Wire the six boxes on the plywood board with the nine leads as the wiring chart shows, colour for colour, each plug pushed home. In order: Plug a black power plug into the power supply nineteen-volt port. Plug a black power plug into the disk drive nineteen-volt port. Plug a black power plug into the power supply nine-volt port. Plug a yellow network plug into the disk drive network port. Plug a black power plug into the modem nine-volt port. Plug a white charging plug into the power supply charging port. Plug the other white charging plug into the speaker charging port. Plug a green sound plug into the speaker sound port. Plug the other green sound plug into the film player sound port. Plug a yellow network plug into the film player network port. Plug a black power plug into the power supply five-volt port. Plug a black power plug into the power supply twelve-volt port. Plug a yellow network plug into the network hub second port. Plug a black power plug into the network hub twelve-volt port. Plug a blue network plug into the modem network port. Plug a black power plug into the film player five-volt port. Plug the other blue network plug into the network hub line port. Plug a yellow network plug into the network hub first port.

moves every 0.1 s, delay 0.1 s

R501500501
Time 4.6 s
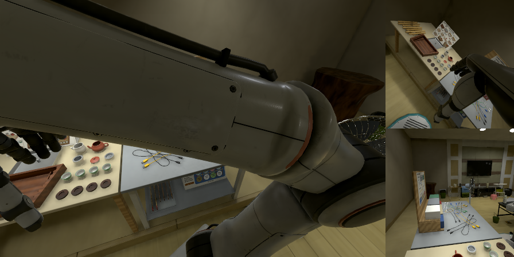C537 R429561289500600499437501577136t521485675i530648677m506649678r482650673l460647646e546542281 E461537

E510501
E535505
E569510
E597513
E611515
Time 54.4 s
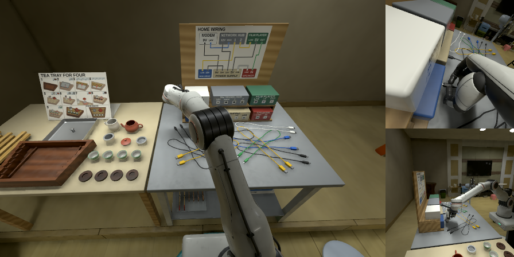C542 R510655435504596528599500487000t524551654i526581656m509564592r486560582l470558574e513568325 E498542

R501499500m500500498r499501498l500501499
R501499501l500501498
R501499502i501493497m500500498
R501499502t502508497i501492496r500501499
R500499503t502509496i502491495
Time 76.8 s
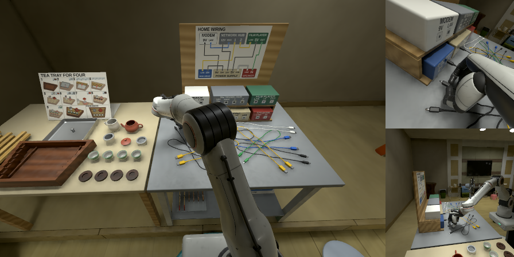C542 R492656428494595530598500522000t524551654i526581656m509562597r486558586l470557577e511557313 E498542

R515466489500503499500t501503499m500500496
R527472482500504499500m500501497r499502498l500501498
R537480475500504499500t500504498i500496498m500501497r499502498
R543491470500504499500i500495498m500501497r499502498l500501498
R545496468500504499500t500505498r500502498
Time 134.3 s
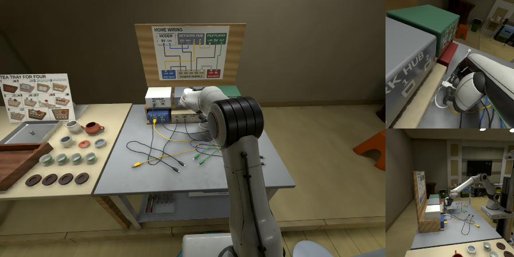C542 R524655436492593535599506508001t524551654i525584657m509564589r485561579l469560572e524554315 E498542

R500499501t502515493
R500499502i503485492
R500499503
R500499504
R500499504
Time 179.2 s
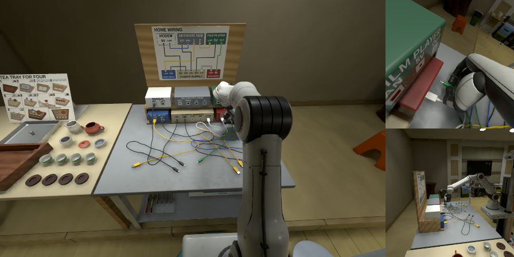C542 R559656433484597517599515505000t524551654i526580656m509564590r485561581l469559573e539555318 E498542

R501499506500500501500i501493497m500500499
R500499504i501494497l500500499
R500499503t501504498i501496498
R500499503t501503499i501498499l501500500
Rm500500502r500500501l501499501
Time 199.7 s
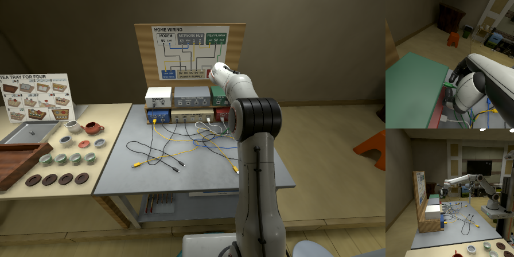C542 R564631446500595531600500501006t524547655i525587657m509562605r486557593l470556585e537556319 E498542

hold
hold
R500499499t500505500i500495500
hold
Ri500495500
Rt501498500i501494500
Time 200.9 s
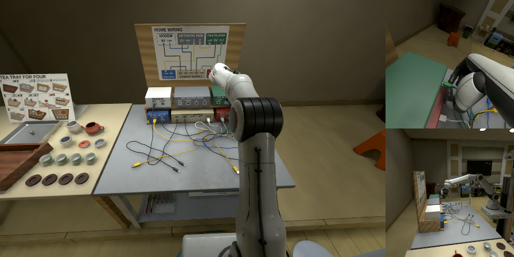C542 R564631446500595531600500500000t525551655i526580656m509562602r486557591l470556582e537556319 E498542

Rt501507497i501493497m500500496r500500496l501501496
Rm500500496r500501496
Rm500500496r500501496l500501497
Rt501511495i502489495m500500496r500501496l500501497
R500498499t501514494i502488493m500500496r500501496l500501497
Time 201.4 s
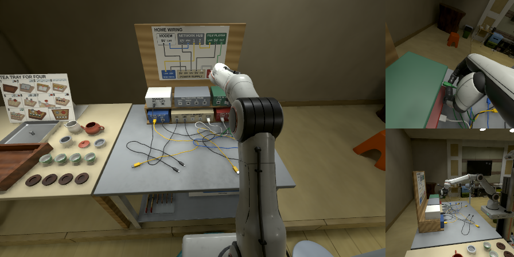C542 R564631446500595531600500500000t525551654i526579656m509562595r486557585l470557577e537556319 E498542

R500498499501499500500i503487493m500500496l500501497
R499499500t502514494m500501497r499501498l500501497
R499499501m500501497r499502498l500501498
R499499503m500502498
R499498505500500500500
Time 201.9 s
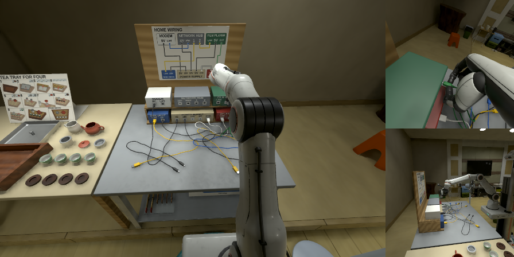C542 R564631446500595531600500501000t524552654i528579657m509563590r486559581l469559573e537556319 E498542

R499498506r500502499
R499499506
R499498505
R499498505
hold
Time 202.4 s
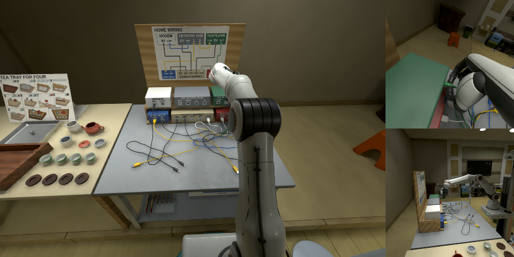C542 R564631448499595531600500500000t522553654i528579657m509564589r486561580l469559572e537557321 E498542

hold
R499499503
R499499501t506513494
R500500500t505510496i501489495
Rt501503499i500496499
R500499502t499500500i500501500
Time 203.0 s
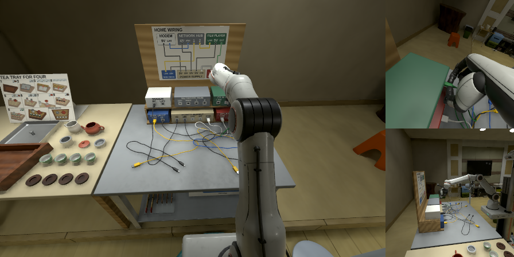C542 R564631448500595532600500501000t522552654i527579657m509564589r486561580l469559572e537557320 E498542

R499499502t499499500
R499499501t500498499i500502499
Ri500502499
Rt501497500
Rt500499500i500501500
Ri500501500m500500501r500500501l500500501
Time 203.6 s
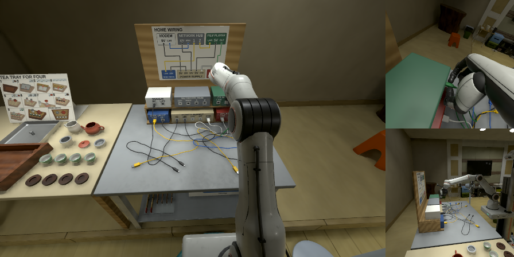C542 R564631448500595531600500501004t522548654i527583656m509564589r486561580l469559572e537558321 E498542

R501498498t501501500i499502500m500499507r500500504l500499502
R501491495t502500501i498502500m500497511r500499506l501497507
R501485490m500498511r500497510l501498505
R501486478t502500501i499500500m500500508l502497505
R501491470500499500500t501497500i499502500m500500503r500499503l501498504
R502494475500493500500t501495500i499504500m500500503r500500503
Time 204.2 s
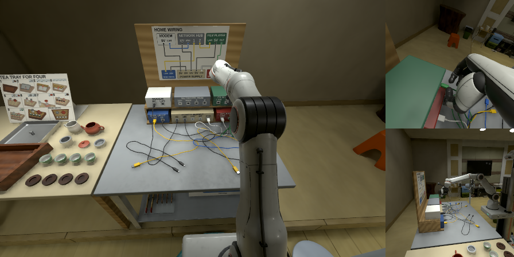C542 R564627442499595532600500501004t524549655i525585657m509562603r486558590l470555580e537551312 E498542

R502497485499486500500l500500503
R502499491499482500500t500498500m500500502
R502499493500481500500r500499502l500501502
R502498493500482500500
R502498493500481501500
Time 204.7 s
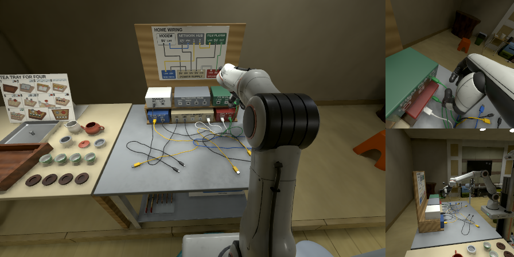C542 R565626435491595530596500530010t524544655i525589657m509561605r486557594l470555584e540543300 E498542

R502498492500481501500
R502498491501481500500
R502498491501481500500
R502498490500480501500
R502498490500480501500
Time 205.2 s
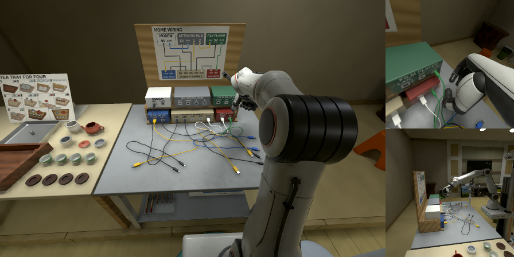C542 R565626432482595525581500558010t524544655i525589657m509561605r486557594l470555584e543540293 E498542

R502498489500481500500
R502498489500482500500
R502499489500482501500
R502499489501482501500
R501500488501482501500
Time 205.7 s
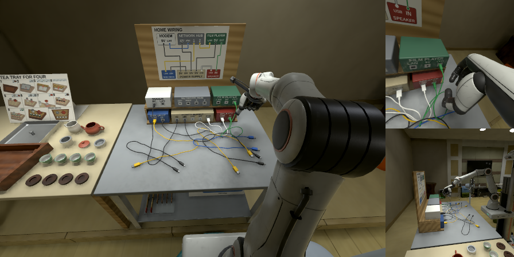C542 R565626426475595516555500583010t524544655i525589657m509561605r486557594l470555584e546538288 E498542

R500500487500481501500
R499500488500481501500
R499500488500480501500
R498501487500480501500
R498501486500480501500
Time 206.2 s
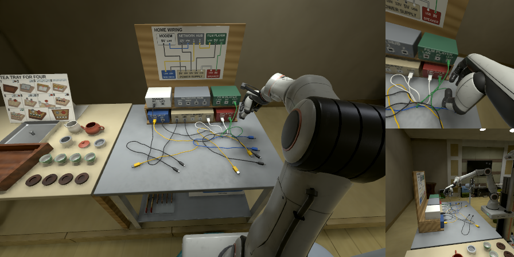C542 R564626419470595507523500597010t524544655i525589657m509561605r486557594l470555584e549538287 E498542

R497502485499481501500
R497502485499481501500
R497502485499480501500
R496502485499480501500
R495503485499480502500
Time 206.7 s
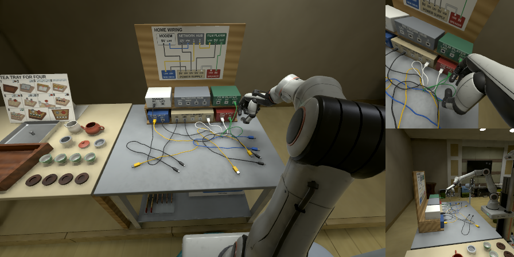C542 R563628410471595495483500599010t524544655i525589657m509561605r486557594l470555584e553540291 E498542

R495504484499480502500
R495504484499480501500
R494504483499480501500
R494504483499480501500
R494504483499481501500
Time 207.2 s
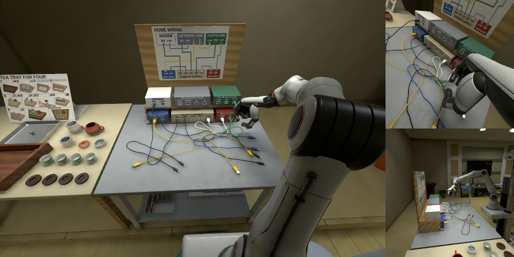C542 R560630401474595485449499586010t524544655i525589657m509561605r486557594l470555584e556543295 E498542

R493504482498480501500
R492504482498480501500
R492506482499480500500
R492505482499481500500
R491505481498480501500
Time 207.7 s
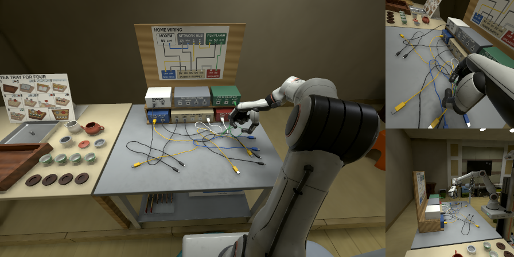C542 R557633391481596477421499562010t524544655i525589657m509561605r486557594l470555584e557545299 E498542

R491506481498480501500
R491506480498480500500
R491506480498481500500
R490506480498480501500
R491507479498480501500
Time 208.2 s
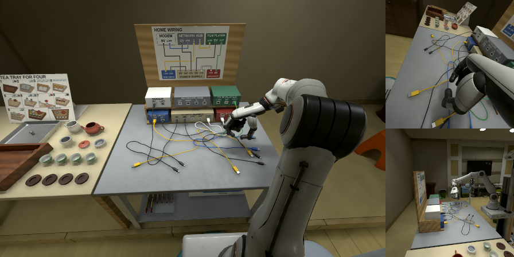C542 R553636381491596472405500530010t524544655i525589657m509561605r486557594l470555584e556546303 E498542

R491508479499480500500
R491509479499481500500
R491511480498482500500
R492515482498482500500
R493518484498481500500
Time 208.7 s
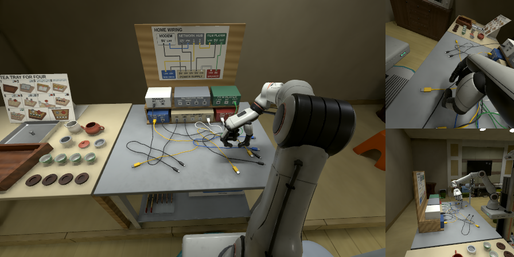C542 R550641371500596471400500498010t524544655i525589657m509561605r486557594l470555584e554546303 E498542

R494520488498480500500
R495521492499482500500
R497515496499488500500
R499506498499495500500
hold
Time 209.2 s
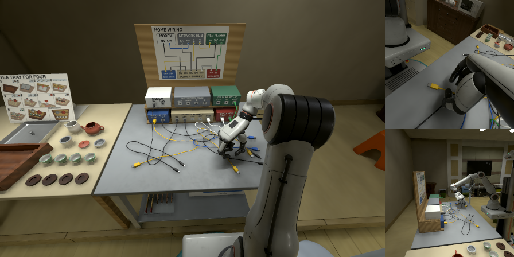C542 R548651366510595471406500467010t524544655i525589657m509561605r486557594l470555584e551549309 E498542

hold
R502504491500500500500
R504509484
R505513480
R505515482500499500500
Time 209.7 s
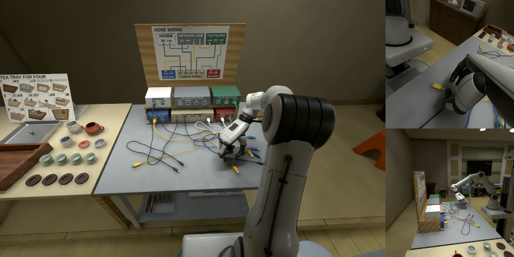C542 R549654362510595471406500466010t524544655i525589657m509561605r486557594l470555584e551547307 E498542

R504516486
R502515492
R501513496
R500510498
R500505498
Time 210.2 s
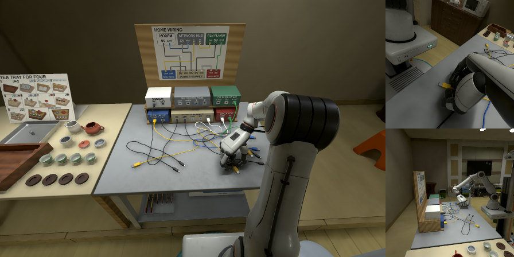C542 R550663357510595470406500466010t524544655i525589657m509561605r486557594l470555584e552548308 E498542

hold
hold
hold
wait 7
Rt500505500i500495500
hold
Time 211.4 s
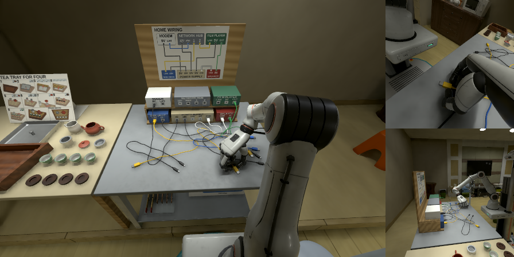C542 R550663357510595471406500465010t524544654i525589656m509561605r486557594l470555584e552548307 E498542

hold
Rt500502500i501495500
Rt500502500
Rt500498500i500499500
Rt500500499i500499499m500500499r500500498l501500499
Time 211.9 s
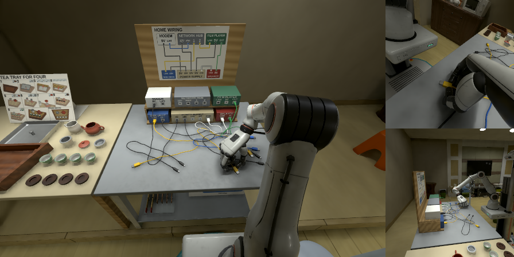C542 R550663356510595471406500465002t524549655i526583657m509561605r486557594l470555584e552548307 E498542

R501496500t500503498i500497498m500500496r500500496l501501496
R500490500t501506497i501494497m500499495r500500496
R500483500500502500500t501505498i501496498m500500495r500500496l501501496
R500477500500506500500t501503500i501497499m500500495r500500496l501501497
R501472503500512500500t500502500m500500496r500500496l500501497
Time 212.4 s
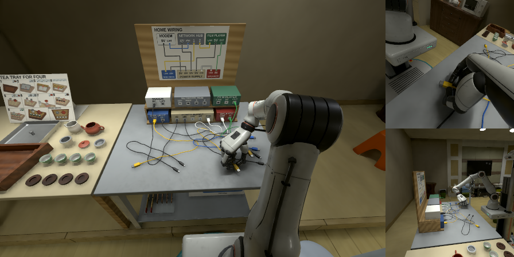C542 R550657357509595470405500469001t525549654i526582656m509561598r486557588l470557579e552546304 E498542

R500470508500516500500m500500496r500501496l500500497
R499471514500518500500t500503499i500497499m500501496r499501496l500501497
R499475518500519500500t500504499m500501496l500501497
R498479522500519500500t501505498i501495498m500501497r499501497
R497484524500518500500m500501497r500501497l500501498
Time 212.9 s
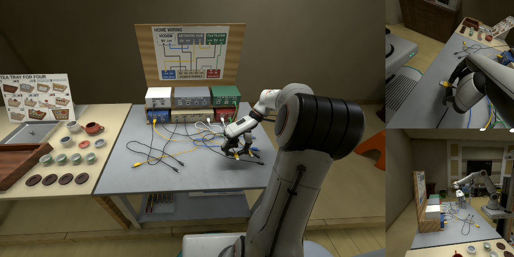C542 R549642365499595469400500502002t524549654i526582657m509562592r486558583l469558574e553544299 E498542

R497488525501519500500t501506498i501494497m500501497r500502498l500501498
R497491526501520500500i501493497m500501498r500502498
R497493525501519500500
R497494524502518500500t501507498r500502498
R497494523502519500500
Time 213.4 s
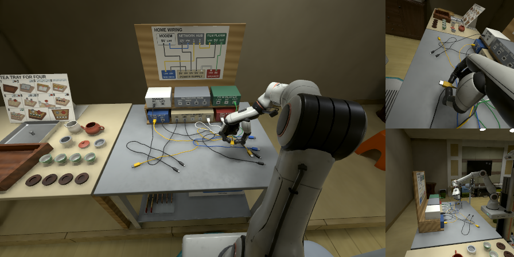C542 R547638379488595470407500537002t525550654i526582657m509564589r486560580l469559573e554544300 E498542

R497494522502519500500
R497494522502519500500
R498494521502519500500
R498495519502519499500
R498495519502520499500
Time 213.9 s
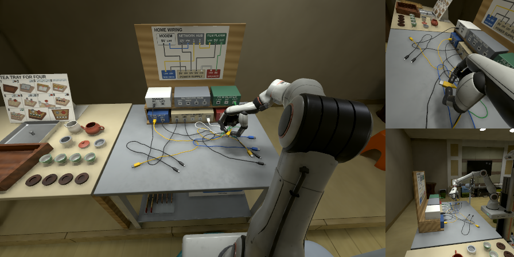C542 R545635392479595475426501567002t525550654i526582657m509564589r486561579l469559572e553543297 E498542

R498496518502519499500
R498496517502519499500
R498497516502519500500
R498496516502520500500
R499497515502519499500
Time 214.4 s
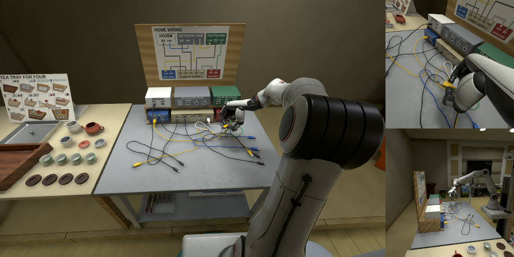C542 R543633401472595483451501587002t525550654i526582657m509564589r486561579l469559572e551541293 E498542

R498497514502519499500
R498497513502519499500
R498498512501519499500
R499498512501520499500
R499498511501519499500
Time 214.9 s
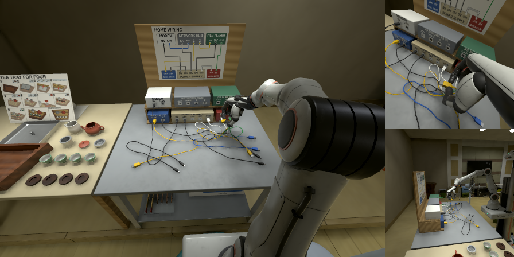C542 R542632410468595495488501599002t525550654i526582657m509564589r486561579l469559572e547538287 E498542

R498498510501519499500
R498498510501519498500
R498498509501519498500
R498499509501519499500
R498499508501518499500
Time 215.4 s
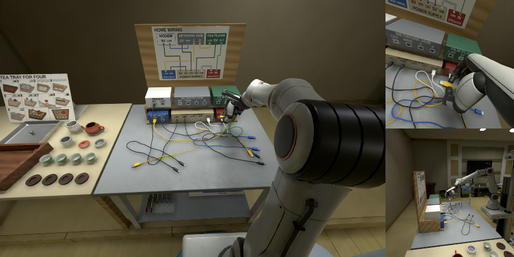C542 R542631417469595507524501597002t525550654i526582657m509564589r486561579l469559572e543537283 E498542

R498499507501517499500
R498498507501517499500
R498499506500516499500
R498499506500516499500
R498499506500516499500
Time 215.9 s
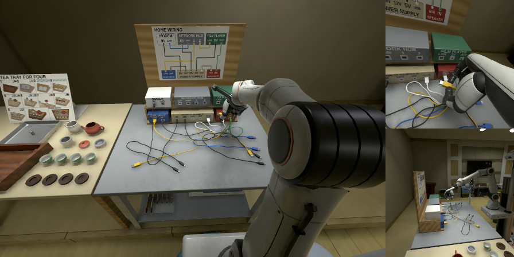C542 R541631421472595516554501584002t525550654i526582657m509564589r486561579l469559572e541536283 E498542

R498499505500518499500
R498500505500518498500
R498499505500519498500
R498499505500519499500
R498500504500519499500
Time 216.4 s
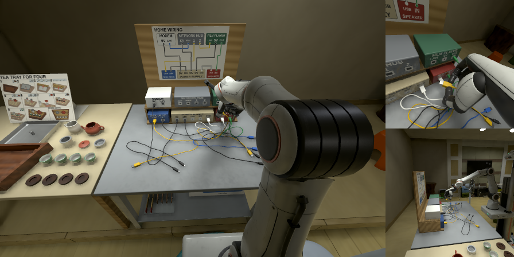C542 R541631424479595524577501564002t525550654i526582657m509564589r486561579l469559572e538537286 E498542

R498500504500518499500
R498500503500518499500
R498500503499518499500
R499501503499517499500
R499501502499518500500
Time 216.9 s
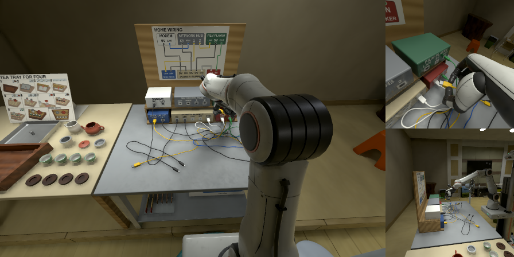C542 R541630427489595530594500533002t525550654i526582657m509564589r486561579l469559572e535540294 E498542

R499500502500518500500
R498500502500518499500
R498501502499518499500
R498500506499513500500
R500500511499507500500
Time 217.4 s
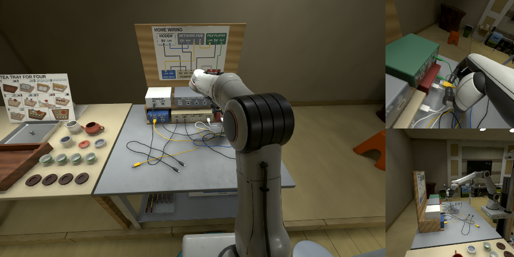C542 R541631429500595531600500501002t525550654i526582657m509564589r486561579l469559572e530546304 E498542

R500500508500503500500
hold
Rt501506498
R501499499t501503499i500496498
R501499500m500500501r499500501
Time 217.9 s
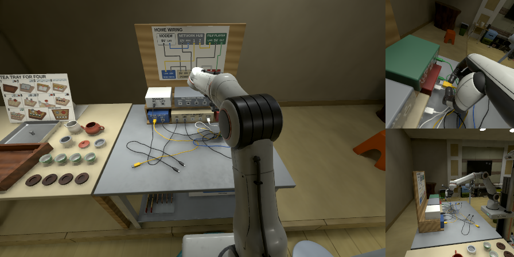C542 R540631431501595531600500496002t525550655i526582657m509564589r486561579l469559572e529549309 E498542

R500499505499500499500t501503499m500500502r499499502l501500501
R499498511498500499500l501499502
R498499516498500499500m500499502
R499498517498500498500r500500501
R499498515498500498500t501505498m499500500
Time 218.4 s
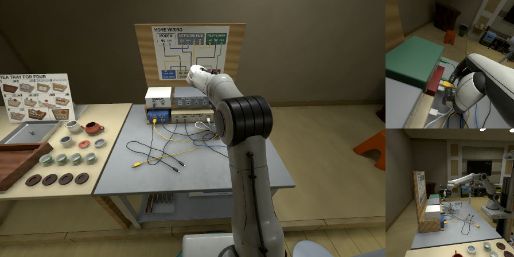C542 R540630438503596528600498496002t525549655i526582657m509563592r485560582l469558574e527555316 E498542

R499498511i501495498m500501498r500501499l500501499
R499499508t500506497i501494497r500501498
R500499505i501493497l500501498
R501499504t500504499i501496498m500500499r500500498
R501498503t501503499r500500499l501500500
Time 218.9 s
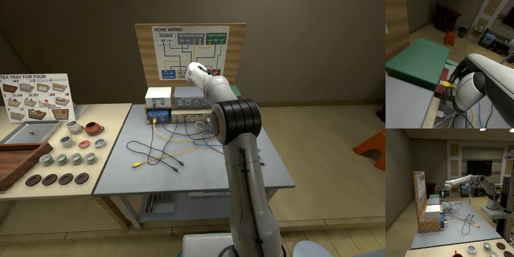C542 R539630442504596527600497496002t525550654i526582657m509564590r486561580l469559573e526559321 E498542

R501499502m500500501r500500501l501499501
Rm500500502l501499502
Ri500497498r500499502
hold
R500499499i501496498
Rt501505498m500500499r500501499l501501499
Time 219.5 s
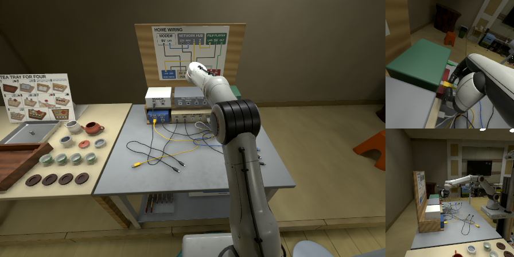C542 R539630443504596527600497496003t525549654i526582656m509564591r486560582l469558574e526559321 E498542

Ri501495498r500501498l500501499
R501499500m500500498l500501498
R500499501
R500499502r499501499
R500499503t501506498i501494497
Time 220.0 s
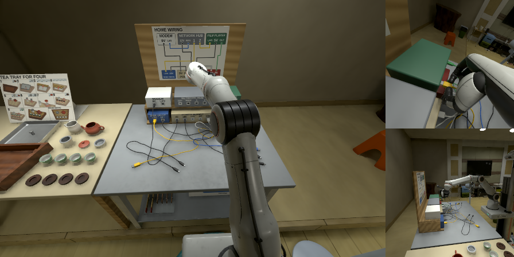C542 R539630443504596527600497496002t525549654i526582657m509564590r486561580l469559572e526560322 E498542

R500499504t501507498i501493497
R500499504t501508497i501492496
R501499504t502509497i502491496
R501499504t502510496i502490495
hold
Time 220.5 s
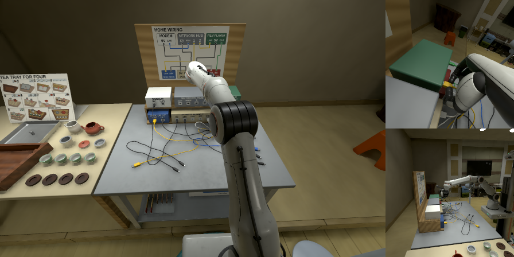C542 R539630445504596527600497496001t524550654i526582656m509564589r485561580l468560572e526561323 E498542

hold
hold
hold
R502499501t502505498i501494497
Rt500501500i500499500
R502499501t500499500i500501500
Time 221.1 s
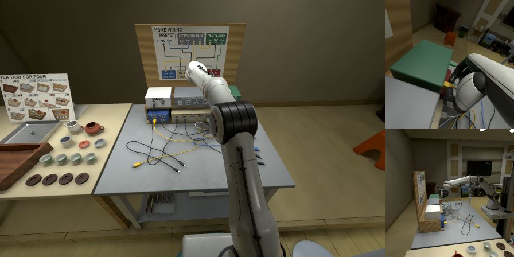C542 R539630445504596527600497496001t523550654i526582656m509564589r485561580l468560572e526562324 E498542

R502499499t501498500i500502500
R502499494501500501500t501498500i500502500
R502499488502500502500t501498500i500502500
R503500486502500502500
R502501487502500502500t500499500
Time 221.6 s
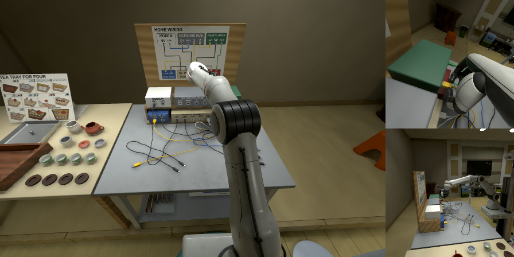C542 R540630442502596529600499496006t523547654i525585657m509564589r485561580l468560572e527557319 E498542

R501501492502500501500t500501500i500501500m500499505r500498503l501498503
Rt501500500m500498510r500498504
Rm500498511r500497509l501497508
R501499499t501503501i500497500m499500511r500498512l501498510
Rt500505501i500495500
